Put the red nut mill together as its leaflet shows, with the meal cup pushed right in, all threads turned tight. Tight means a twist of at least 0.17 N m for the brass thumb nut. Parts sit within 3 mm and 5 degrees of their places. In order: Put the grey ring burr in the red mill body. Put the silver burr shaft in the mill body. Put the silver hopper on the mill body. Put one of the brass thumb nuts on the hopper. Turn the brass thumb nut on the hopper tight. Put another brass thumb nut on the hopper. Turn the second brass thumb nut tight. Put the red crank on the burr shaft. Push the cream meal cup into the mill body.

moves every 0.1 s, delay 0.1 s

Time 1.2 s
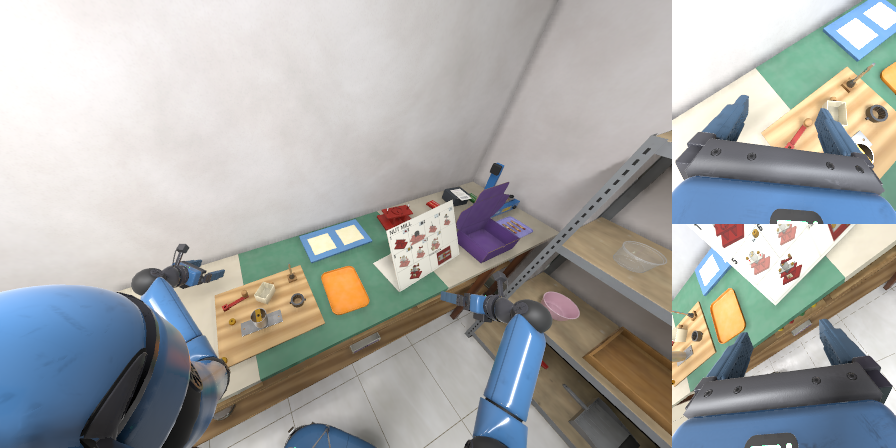C542 R604673349473574562595531505094e576652249 L385673379519568570593511464094e430650283

hold
R498500495499500499500 L498503496498498501500
R495502486499500497500 L495509490495494502500
R490504475498499495500 L491514483492491502500
R485505465496499492500 L488518477490488503500
R483506459495499491500 L486521474489485505500
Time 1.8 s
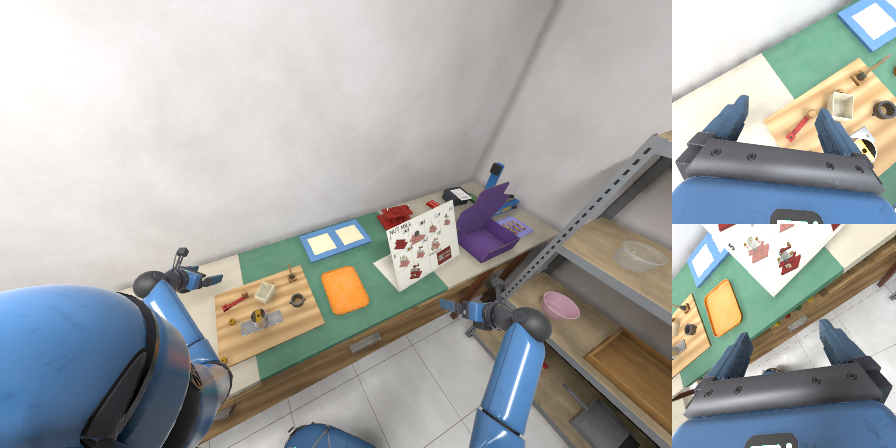C542 R600675338479578559597523505094e570655241 L381679372508576564596511475094e433651280

R482506456495499491500 L486521474489484506500
R481507455495499490500 L487520475490485506500
R481507456495499490500 L487520475491485506500
R482507456494499491500 L486521474492484507500
R482507455494499491500 L486520474492484507500
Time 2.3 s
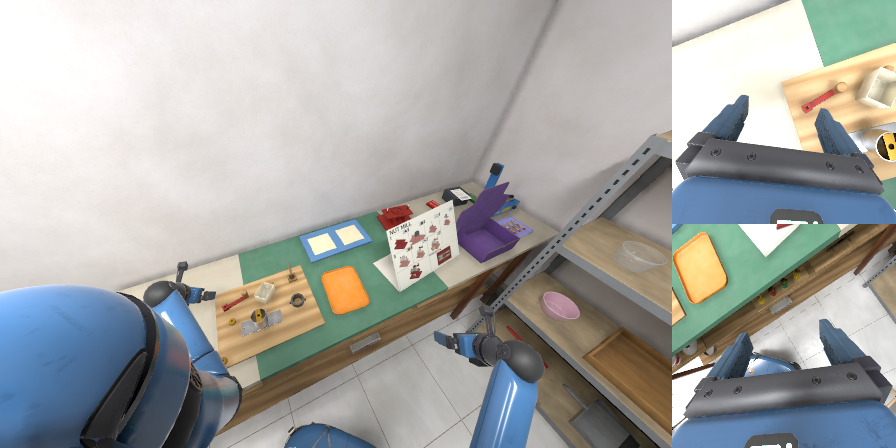C542 R590678314493586551600505505094e556657220 L374691358481586548598520502094e440654274

R482507454494499490500 L488517477493486507500
R482507454494499490500 L490514481495488506500
R482506456495498491500 L494509488497492504500
R483506459495498492500
R486505465495499493500 L500500499
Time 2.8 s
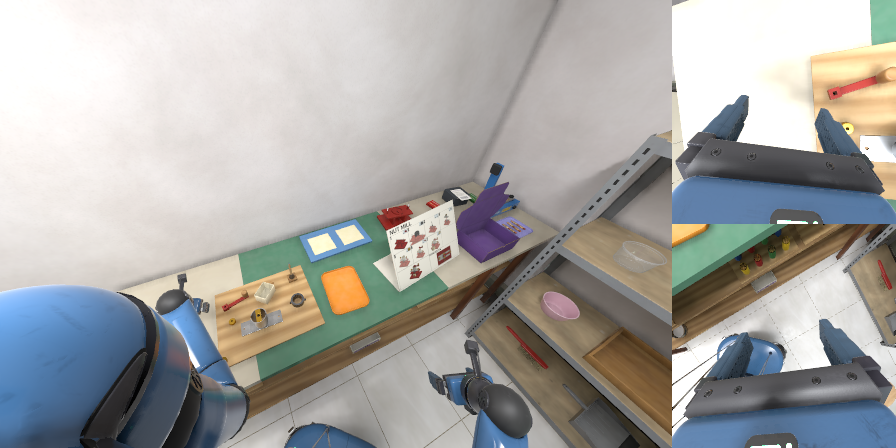C542 R580682290508590542599488508094e546651195 L370697350466587536594529517094e444655271

R490504474496500494500
R494502485
R498501494499500499500
hold
hold
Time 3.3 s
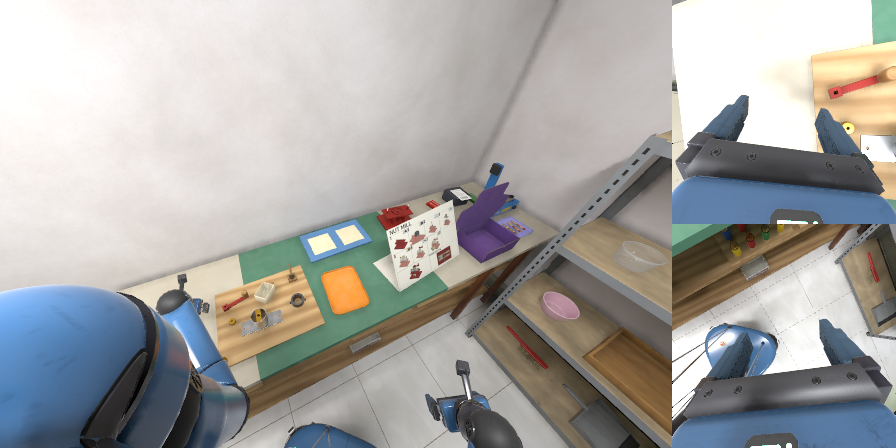C542 R577683282513591539598482508094e546647185 L370697350466587536594529517094e444655271

hold
L500500500 B502498501
B505495502
B509491504
B513487506
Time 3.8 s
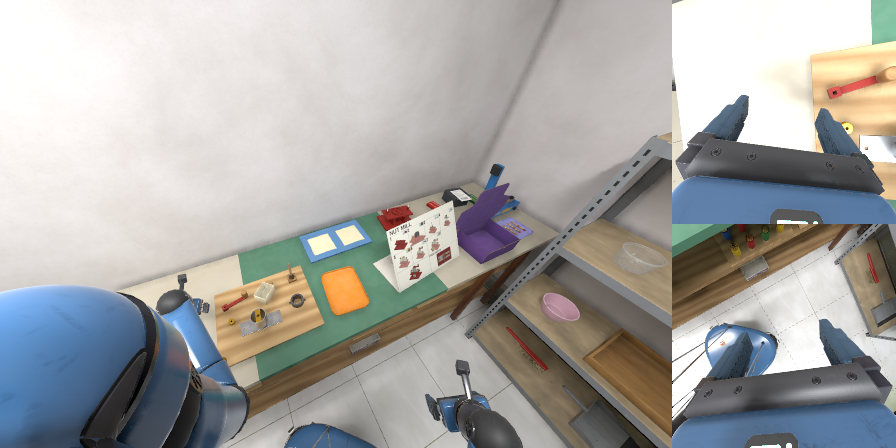C542 R578683282513591539598482508094e547647186 L370697350467587536594529517094e445655271

R502501502 B517483507
B520480508
B524477510
B527474511
B529471512
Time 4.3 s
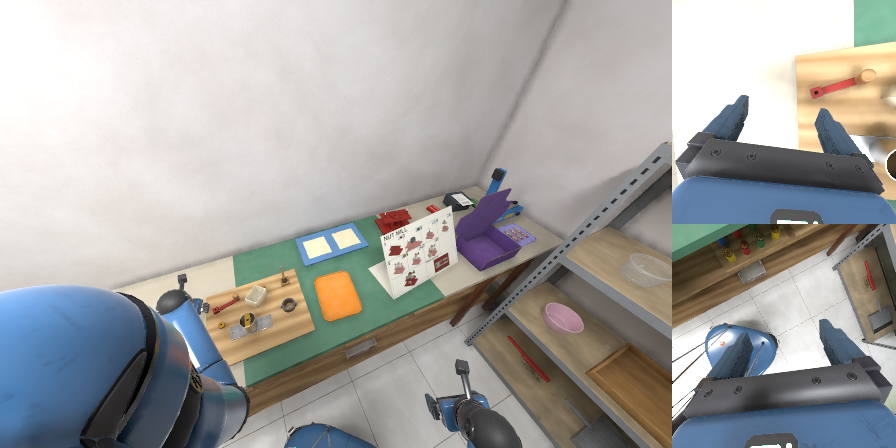C542 R577683282513591539598482508094e546647186 L370697350466587536594529517094e444655271

B532469514
B535467515
B537464516
B539462517
B541460517
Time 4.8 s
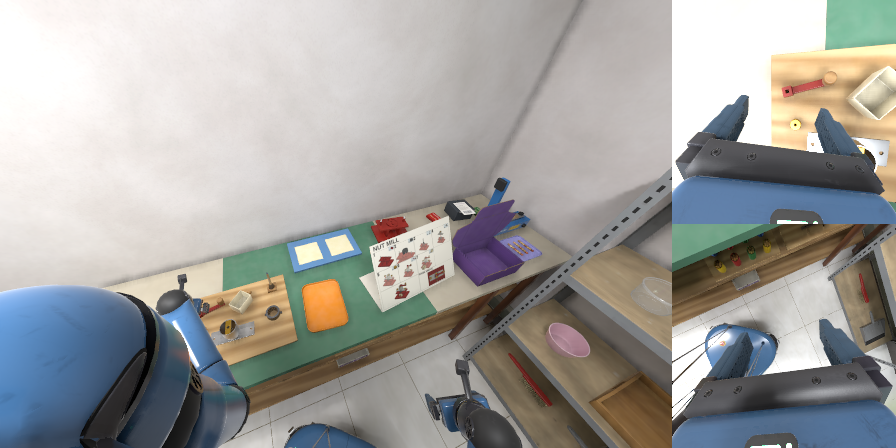C542 R577683282513591539598482508094e546647185 L370697350466587536594529517094e444655271

B542459518
B543458519
B545457519
B546456519
B546455519
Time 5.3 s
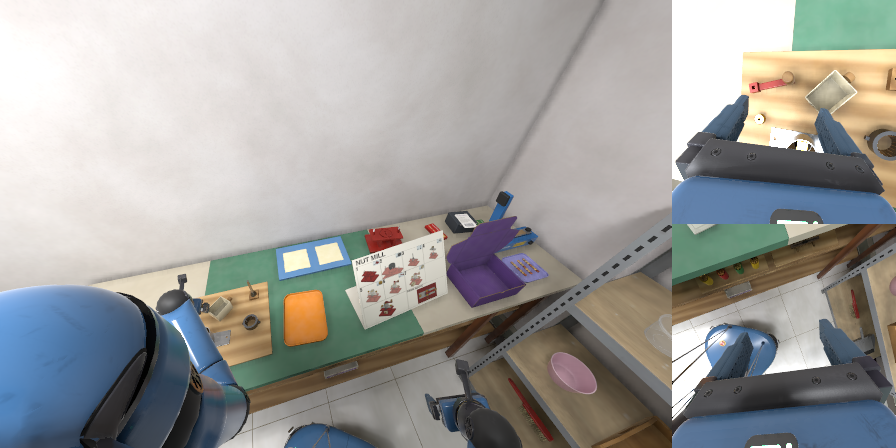C542 R577683282513591539598482508094e546647186 L370697350466587536594529517094e444655271

B546455519
B546456520
B545457520
B544457519
B543458518
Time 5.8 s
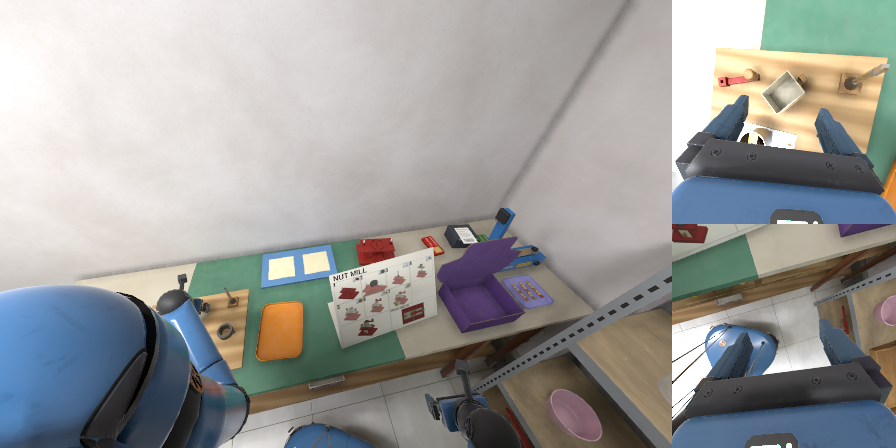C542 R577683282513591539598483508094e546647185 L369697350466587536594529517094e444655271

B541460517
B539462517
B538463516
B536465515
B533468514
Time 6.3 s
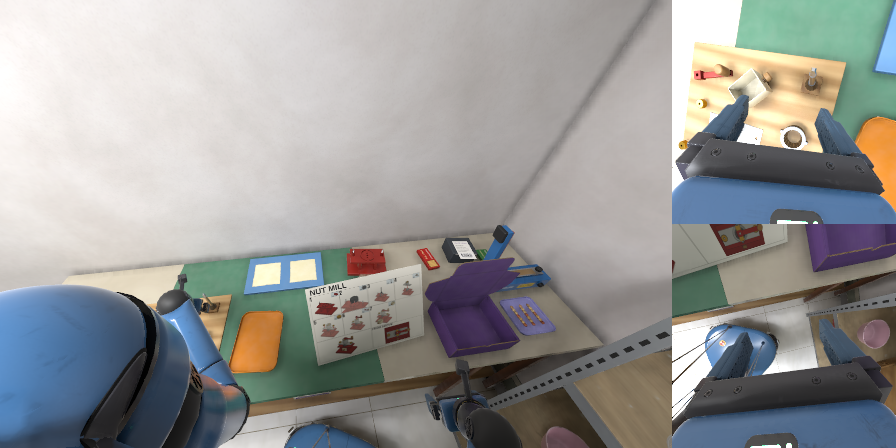C542 R577683282513591539598483508094e546647185 L369697350466587536594529517094e443655271

B530471513
B527473511
B524476510
B520480509
B517483508
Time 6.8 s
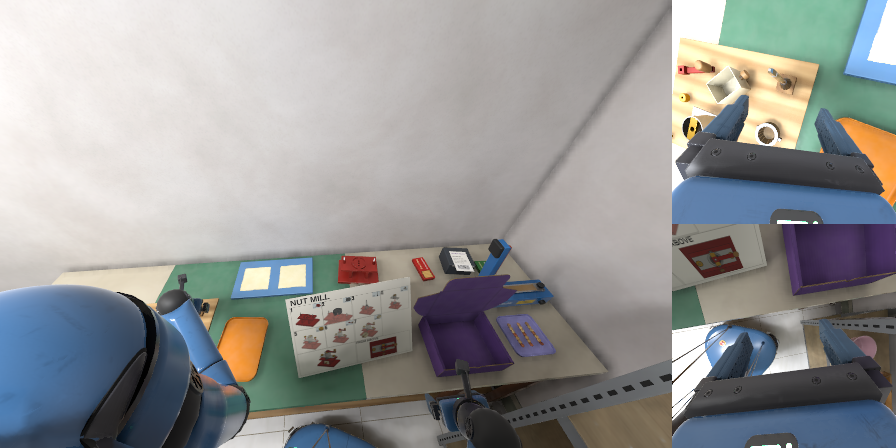C542 R577683282513591539598483508094e545647185 L369697350466587536594529517094e443655270

B514487506
B511490504
B507493503
hold
hold
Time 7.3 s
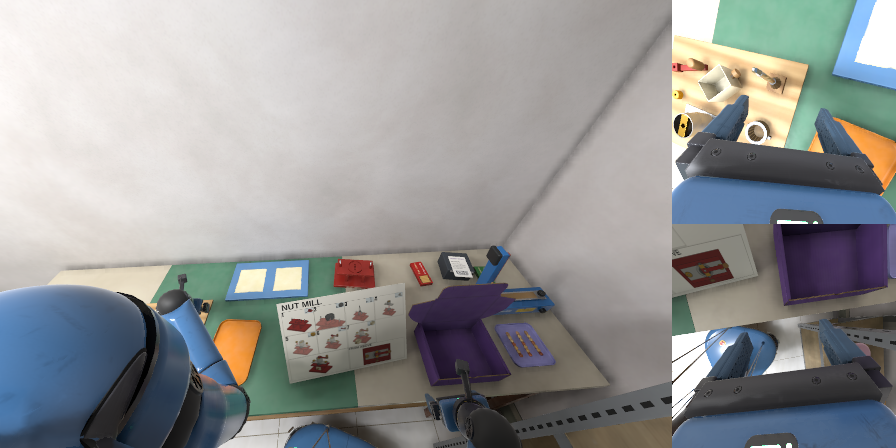C542 R577683282513591539598483508094e545647185 L369697349466587536594530517094e443655270

hold
hold
hold
hold
L496503495502496499484
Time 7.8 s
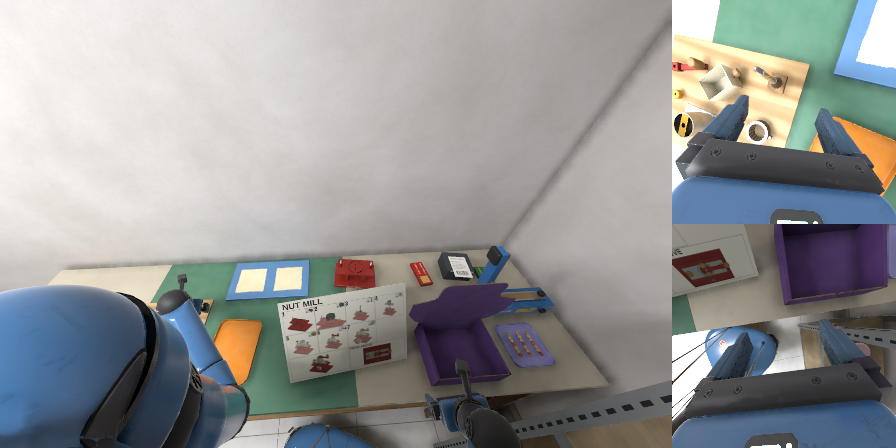C542 R577683282513591539598482508094e546647185 L370697350466587536594529517094e444655271

L491506488504492497500
L487509483506490495500
L483510481507488494500
L482511480507487494500
L484512480506487494500
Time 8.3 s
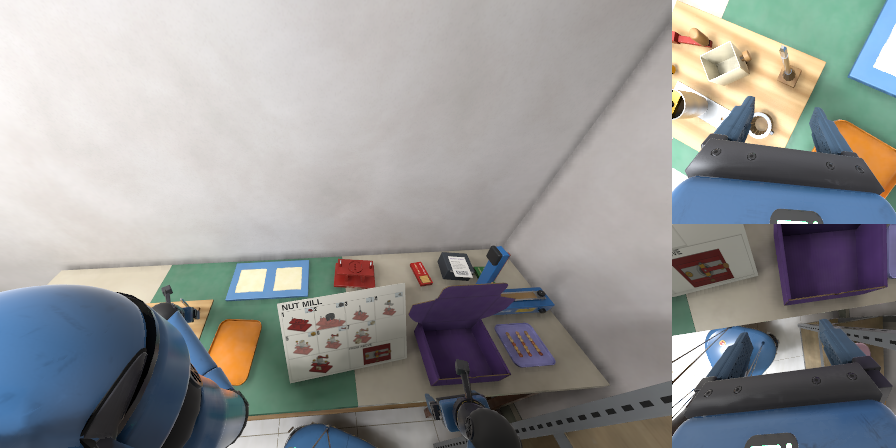C542 R577683282513591539598482508094e546647185 L362702341467586539591518538078e444656268

L484511481506487494500
L484511481507488494500
L485513482506488495500
L487515483505489495500
L491516489504493496500
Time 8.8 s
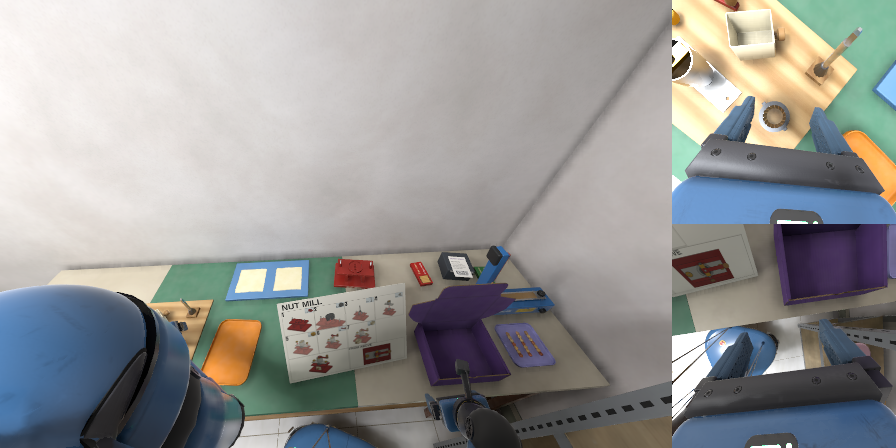C542 R577683282513591539598483508094e546647185 L354709331467585541580502559078e442656266

L495515495
L499509499500499500500
L500503500
hold
hold
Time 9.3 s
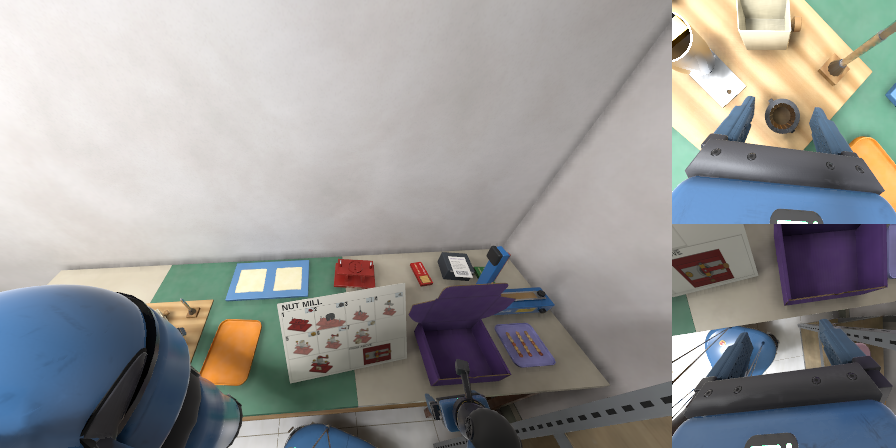C542 R577683282513591539598483508094e546647185 L353714330467585542579500562078e441655266

hold
hold
L500507500
L500514500
L501516500
L501515500
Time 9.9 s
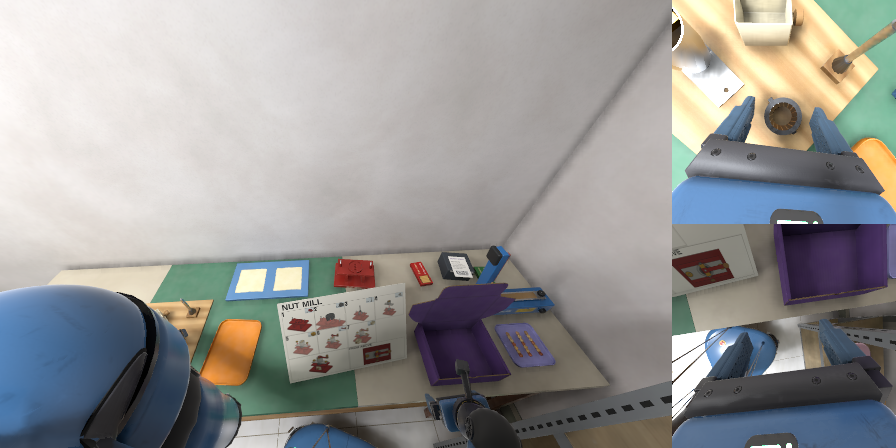C542 R577683282513591539598483508094e546647185 L353718330467585542579500562078e441655266

L501509500
hold
hold
L500500499500501500460
L500500500500501500460
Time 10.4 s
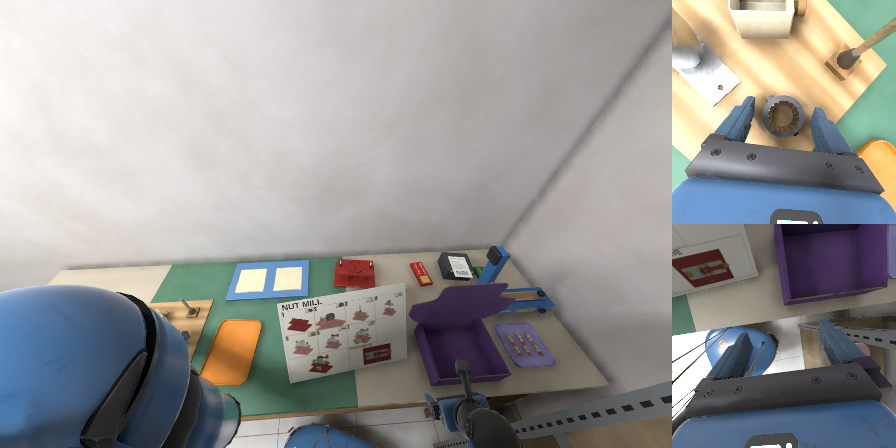C542 R577683282513591539598482508094e546647185 L353721330468585542579500561078e440655267

L500500500500500500460
hold
L500500500500500500460
L500500500500500500490
L500498500500500500490
L500492500500500500490
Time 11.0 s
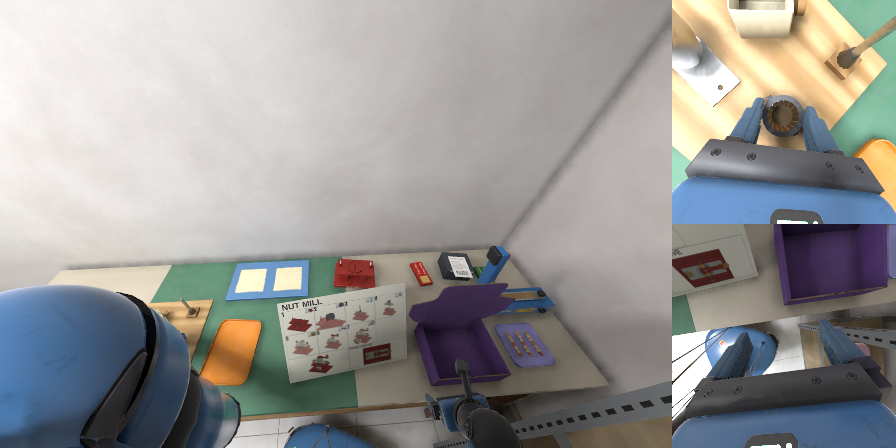C542 R577683282513591539598482508094e546647185 L353721330468585542579500561056e440655267

L499485500
L500482500
L500482499
L500489500
L500496500
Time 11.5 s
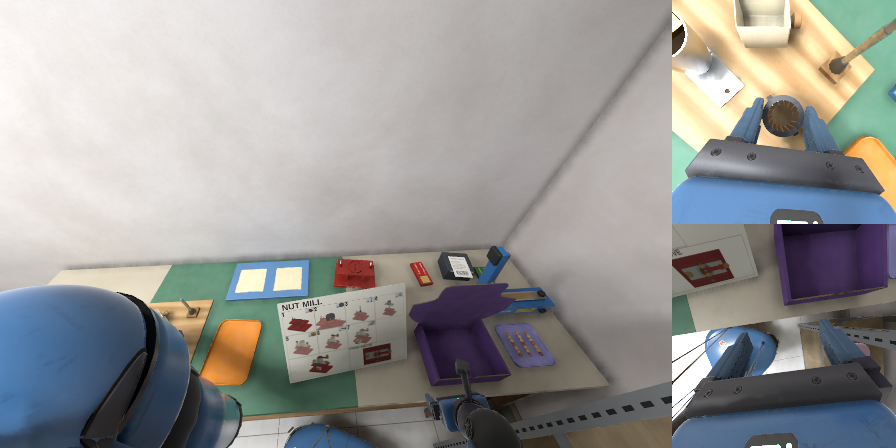C542 R577683282513591539598482508094e546647185 L353714329468585542579500561055e441655266

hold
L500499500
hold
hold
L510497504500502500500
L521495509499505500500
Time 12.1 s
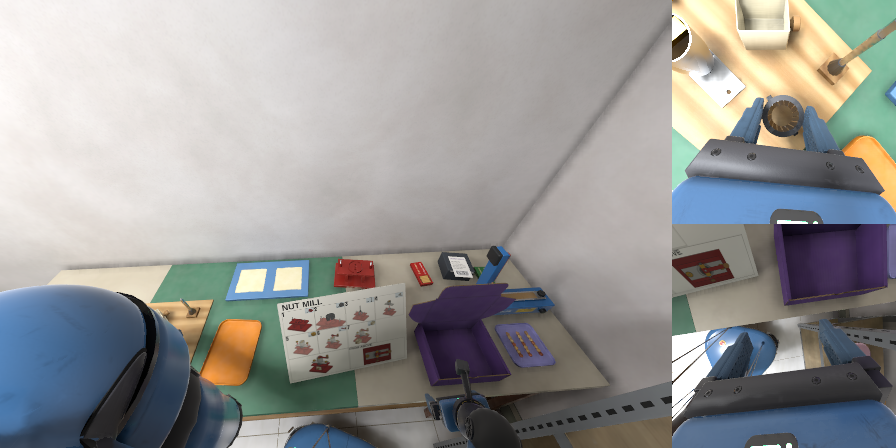C542 R577683282513591539598482508094e546647185 L353713330468585542579500561055e442656266

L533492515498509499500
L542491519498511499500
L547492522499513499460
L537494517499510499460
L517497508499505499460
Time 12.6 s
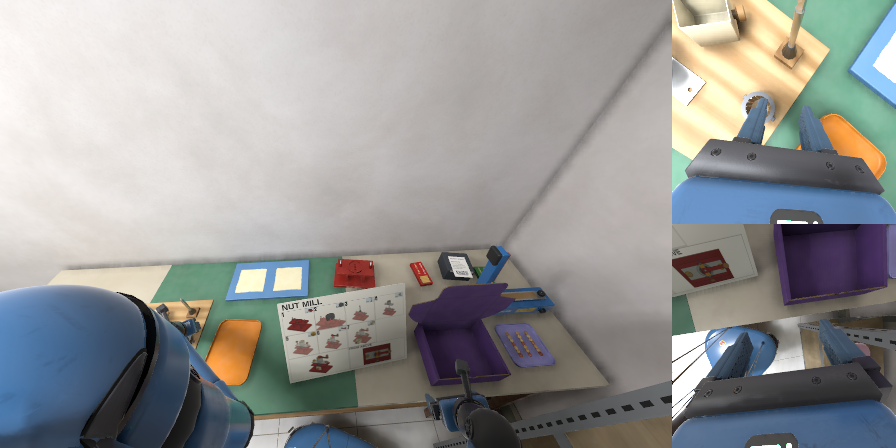C542 R577683282513591539598482508094e546647185 L373709339476586544589501545046e450657263

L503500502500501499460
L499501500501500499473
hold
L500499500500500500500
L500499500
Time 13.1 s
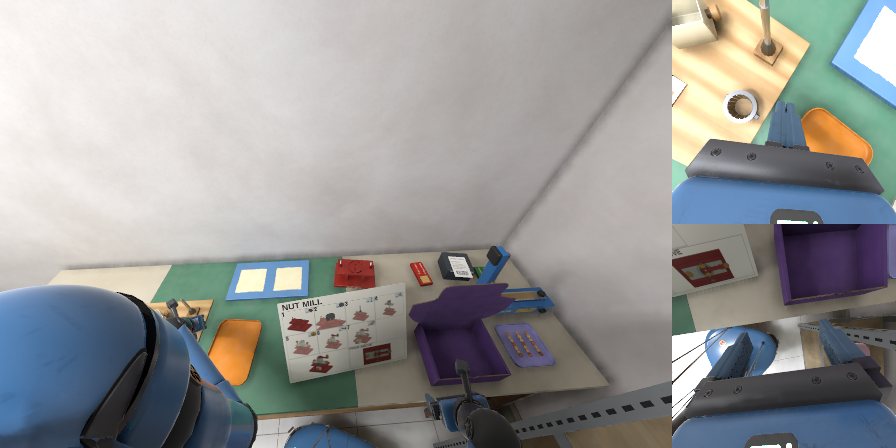C542 R577683282513591539598482508094e546647185 L376709340478587545590500543001e450657263

hold
L494500497498496502500
L486499494496491504500
L481499492495488505500
L481499492495488505500
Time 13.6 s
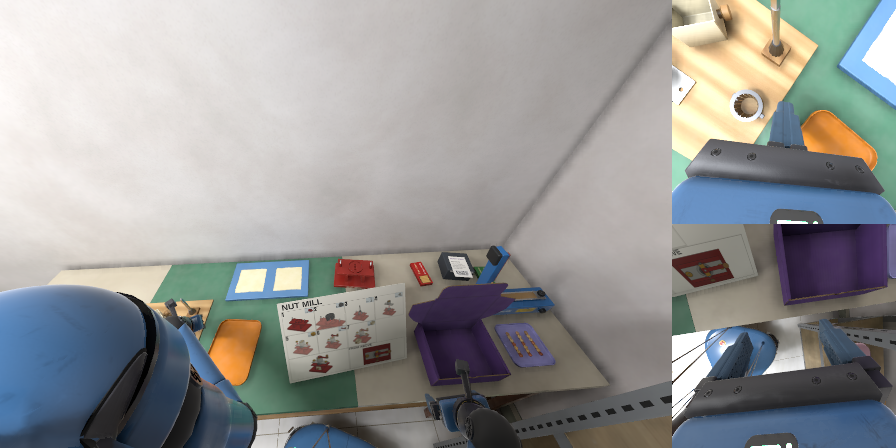C542 R577683282513591539598483508094e546647185 L372709339471587539586506551000e449657264

L488499495496492504500
L496499498
hold
hold
hold
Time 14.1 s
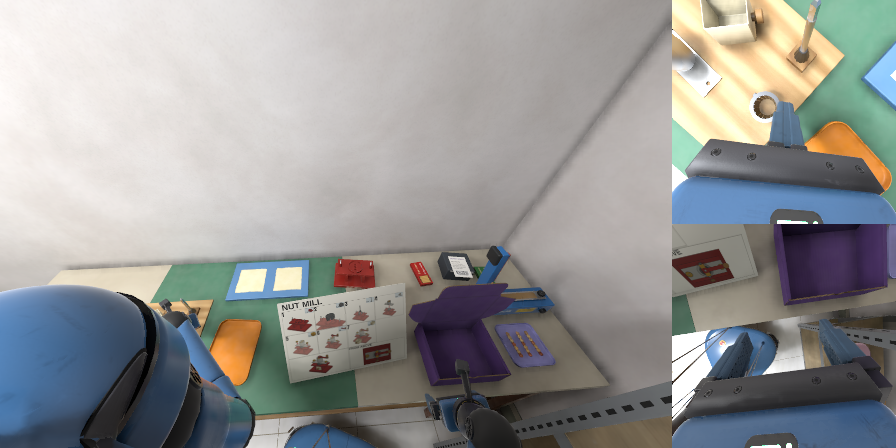C542 R577683282513591539598483508094e546647185 L367708337464587532580512559000e448656265

B503493501
B507481502
B511470503
B512468503
B510476502
B504489501
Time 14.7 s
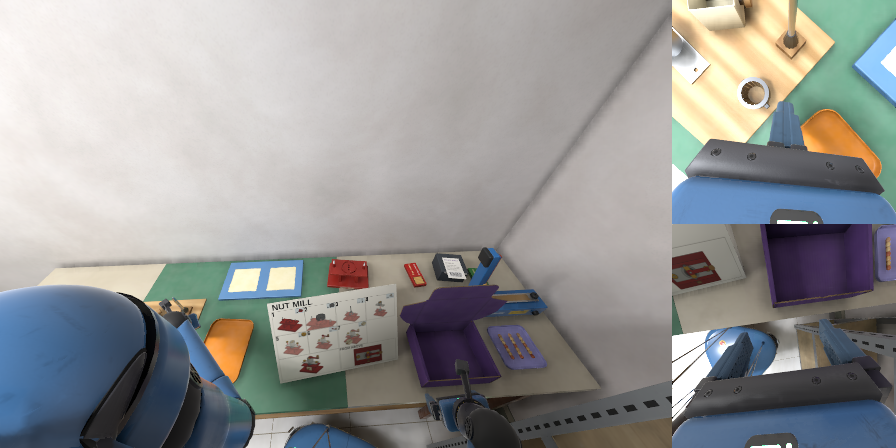C542 R577683282513591539598483508094e546647185 L367708337464587532580512559000e448656265

hold
hold
hold
hold
hold
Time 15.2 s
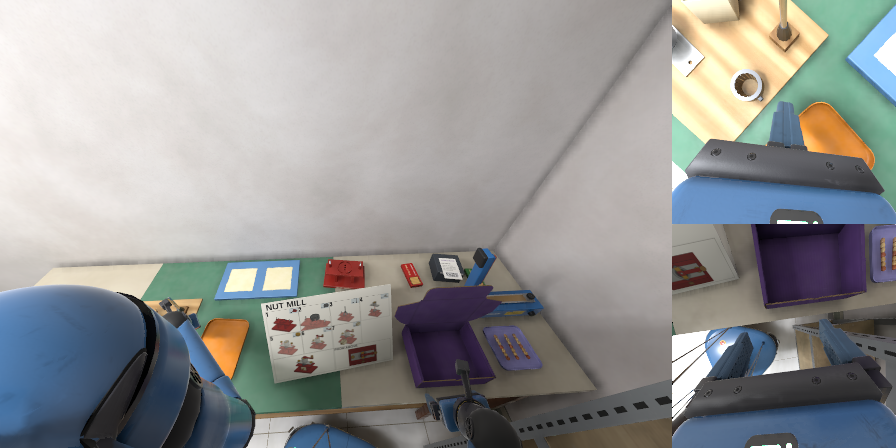C542 R579682282514591539598482508094e549647185 L369709337464588532580511559000e452656265

hold
hold
hold
hold
L488502498501498498540 B500500500
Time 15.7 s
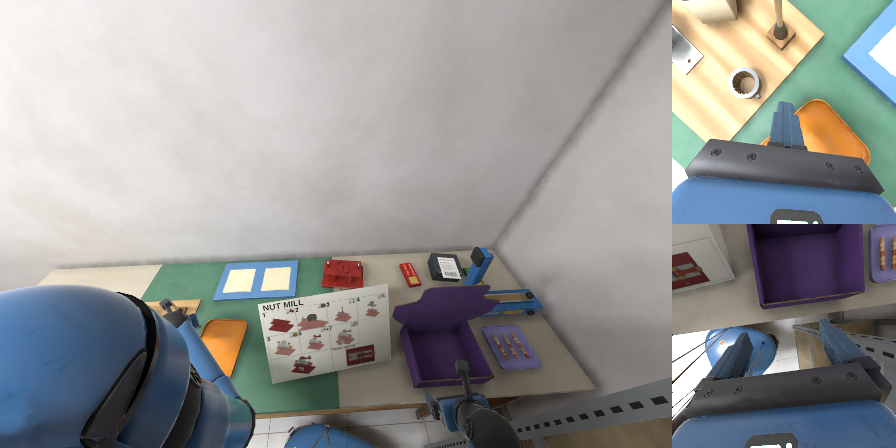C542 R577683282513591539598483508094e545647185 L367708337464587532580512558000e447656265

L480501497501496497540
L471500496502493496540
L463500494502491495540
L460503493502491494540
L462506494502492495540
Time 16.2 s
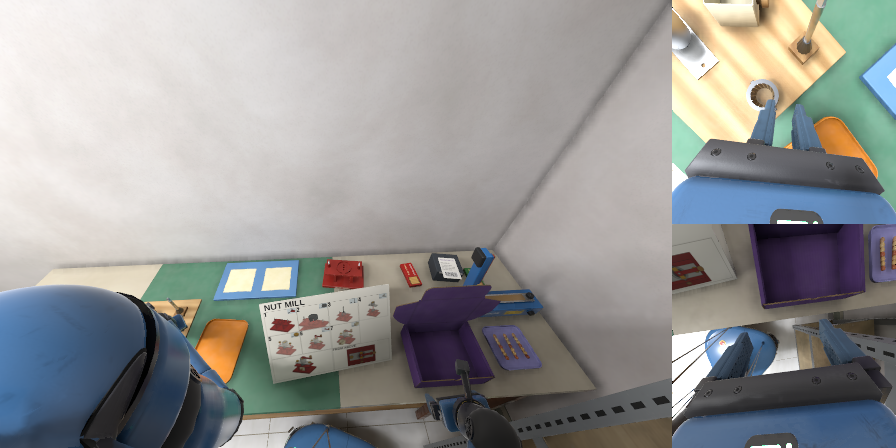C542 R577683282513591539598483508094e545647185 L352709334467589531574504568041e435654271

L474512496501494497530
L489515498501497498500
L498509500
L501501500
hold
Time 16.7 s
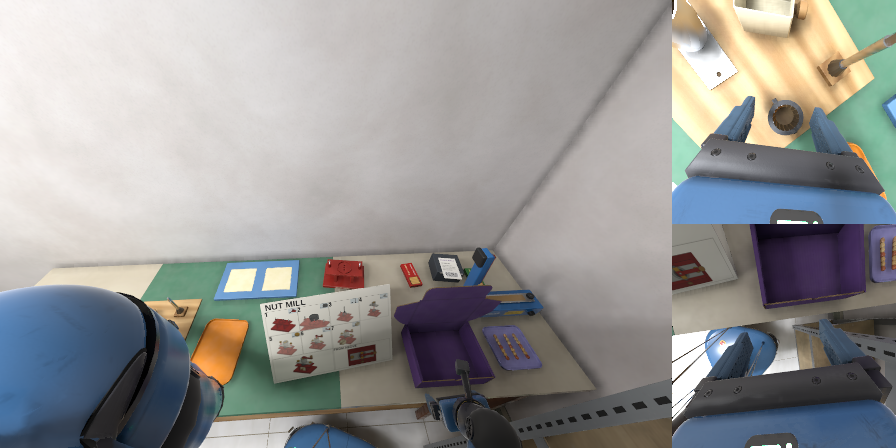C542 R577683282513591539598482508094e546647185 L343714333469590531569499573078e430651274

hold
hold
hold
hold
L501506500500501500500
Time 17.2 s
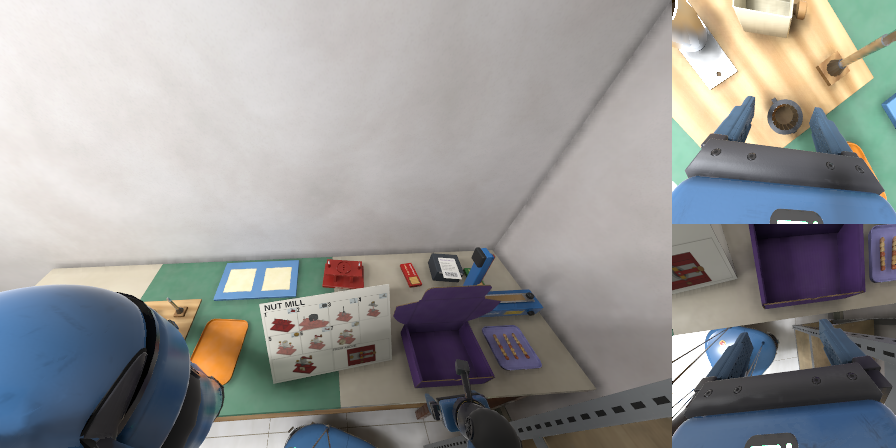C542 R577683282513591539598482508094e546647185 L344715333469590531569499573078e430652274

L503512501499502501500
L503515501499503501500
L503514501
L501508501500501500500
L501503500500501500500
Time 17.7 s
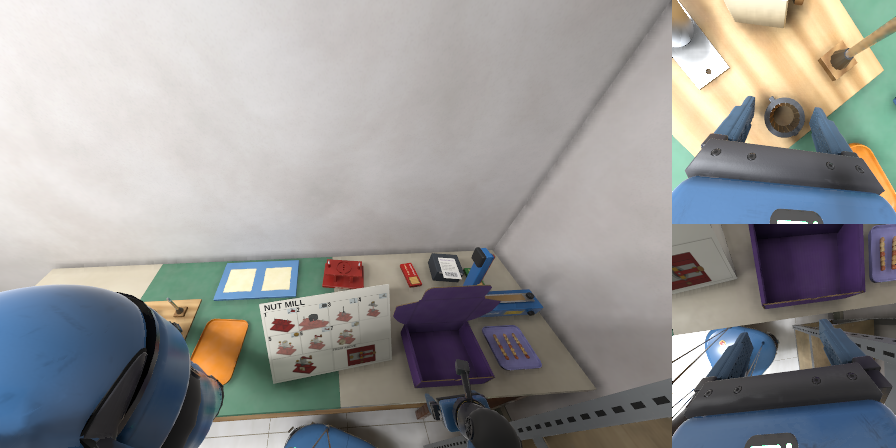C542 R577683282513591539598483508094e546647185 L345721334469590531571500570078e429651274

hold
L500499500500500500460
L500499500500500500460
L500500500500500500460
hold
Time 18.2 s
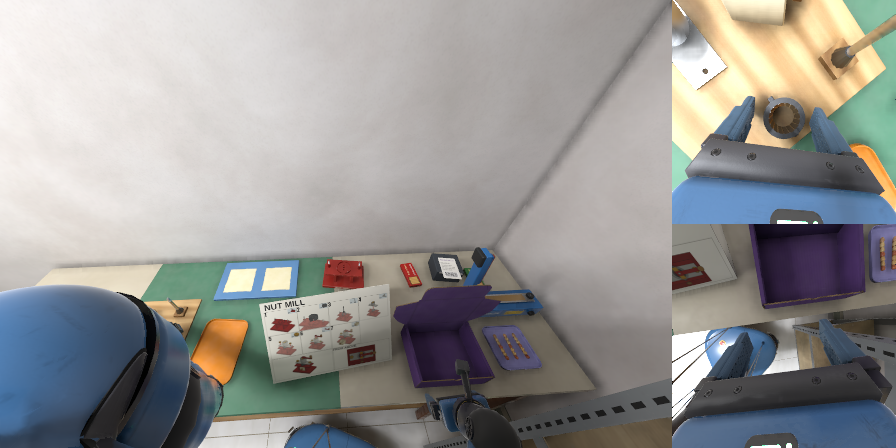C542 R577683282513591539598483508094e546647185 L345721334469590531572500570078e429651274

hold
L500500500500500500460
L500499500500500500460
L500499500500500500490
L500498500500500500490
L500492500500500500490
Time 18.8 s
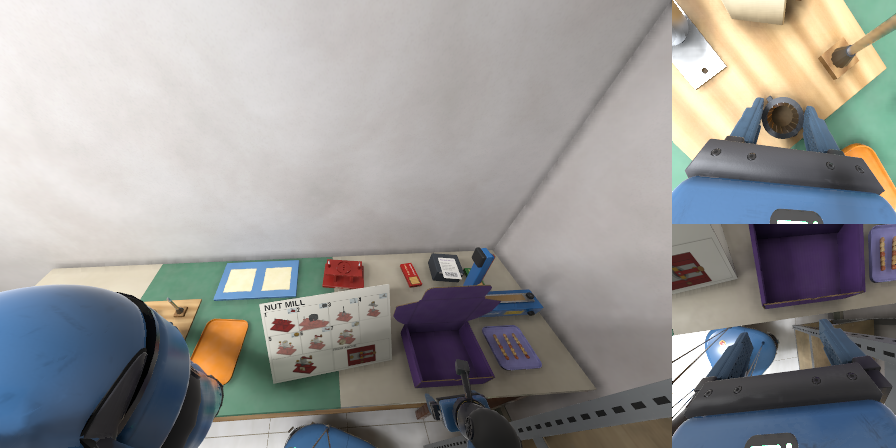C542 R577683282513591539598482508094e546647185 L345721334469590531572500570056e429651274

L500485500
L500482500
L501482499
L501488499
L500496500
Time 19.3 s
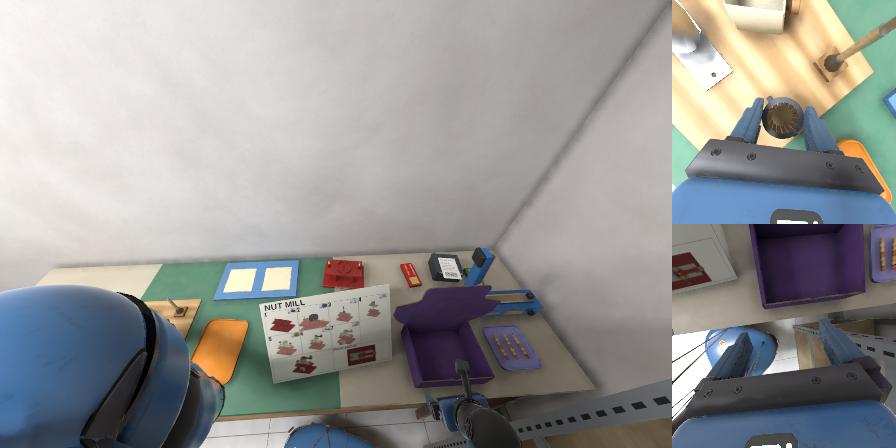C542 R577683282513591539598482508094e546647185 L345714333469590531572500570055e431652273

hold
hold
hold
hold
L510496503500502500500
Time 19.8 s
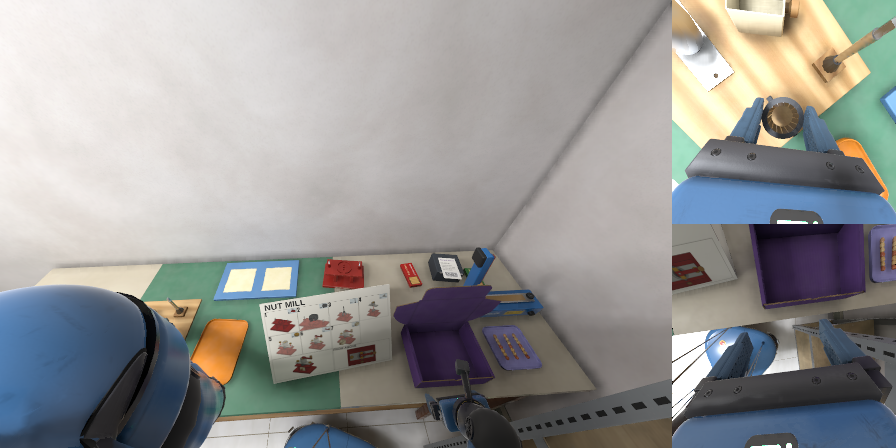C542 R577683282513591539598482508094e546647185 L345714334470590531572500570055e430652273

L521495507499505500500
L533494512497509500500
L541492516496511499500
L547491517497512498500
L549491518497513498500
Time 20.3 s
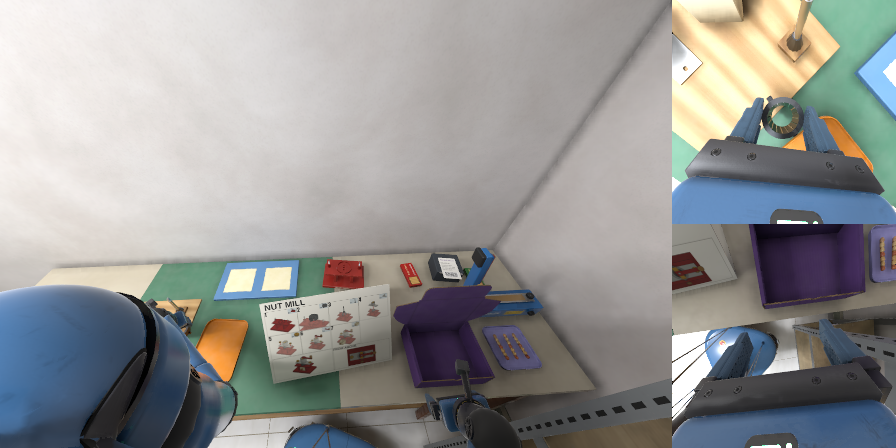C542 R577683282513591539598482508094e546647185 L360711340474592531581503559055e437654272

L550491518497513499500
L549491518497513499500
L549491518498513498500
L550490519498514498500
L550491518498514498500
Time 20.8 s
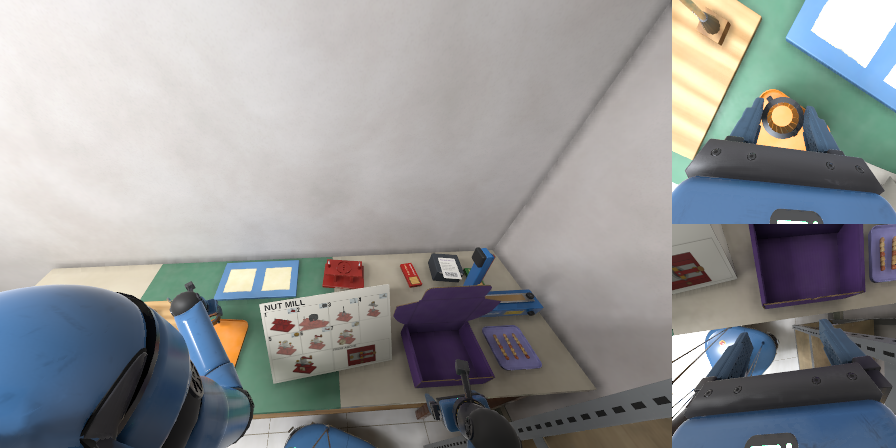C542 R577683282513591539598482508094e546647185 L390706351485594531594503535055e447656269

L550491518498513498500
L549490519499513498500
L549490519499514498500
L550491518499514498500
L550490518500513499500
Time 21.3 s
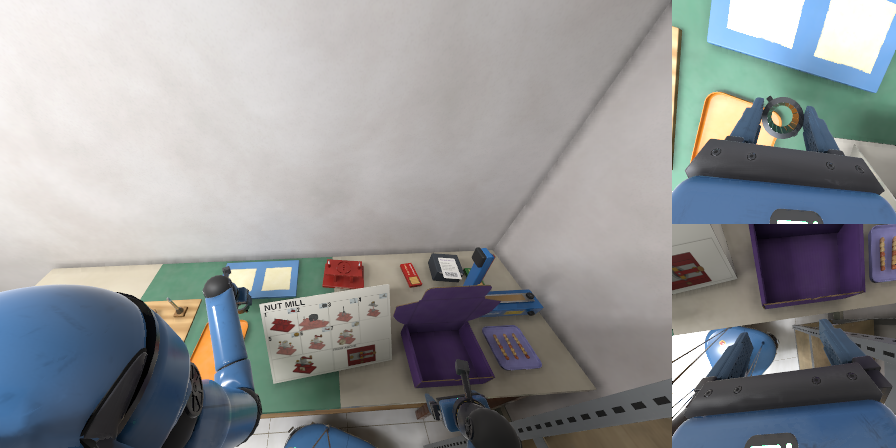C542 R577683282513591539598482508094e546647185 L417701361495595530600502510055e451656270

L549490519500513499500
L549490519500514498500
L549490519500514498500
L550491518500514498500
L550490519501513498500
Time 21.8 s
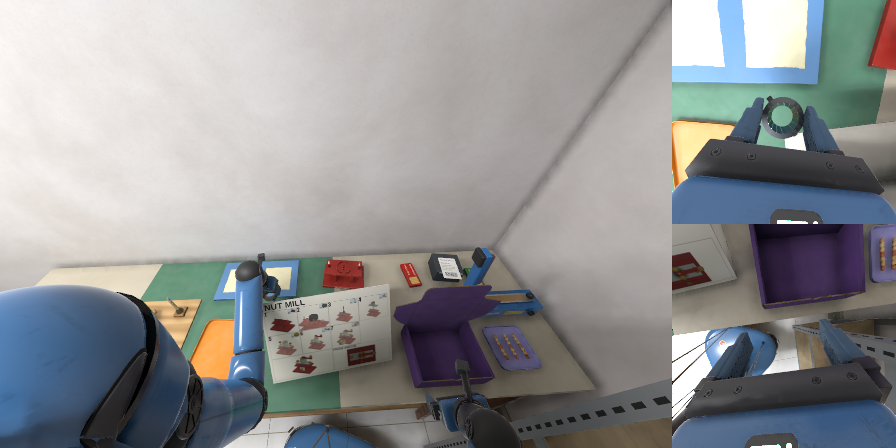C542 R577683282513591539598482508094e546647185 L445696371505595530599500484055e453655275

L549490518501513498500
L549489518501514498500
L549490518501514498500
L549490519502513498500
L549490519503513498500
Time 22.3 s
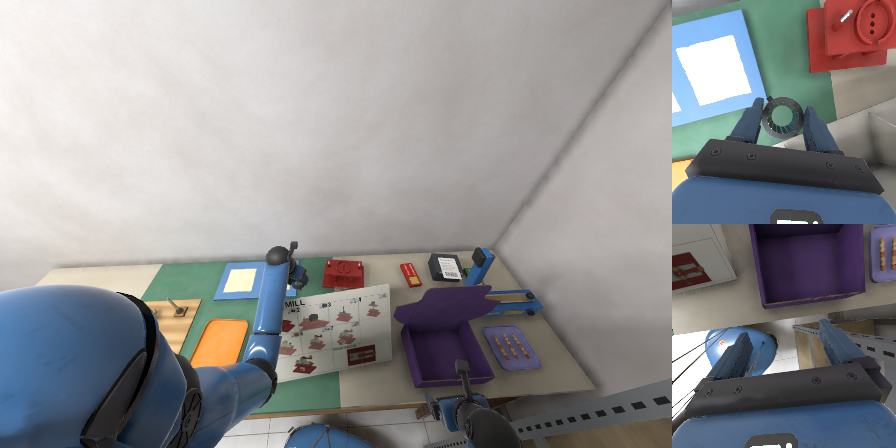C542 R577683282513591539598482508094e546647185 L472691381516594530591498459055e458653286

L549489518503513498500
L549490519503513498500
L547492522503513499500
L545495526503514499500
L542499531503513498500
